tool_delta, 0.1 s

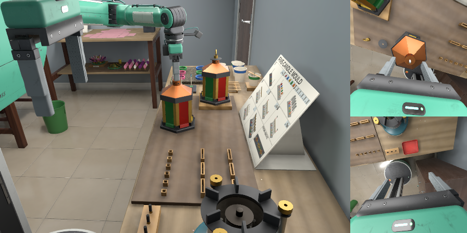R -164 141 376, 0 100 0, -7 0 -100, 110. L -8 345 1037, 1 100 0, 7 0 -100, 72. Base. Camera 575, -2 45 89, 100 3 0

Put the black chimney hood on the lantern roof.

R500500500 L498473478500500514499 B500500500
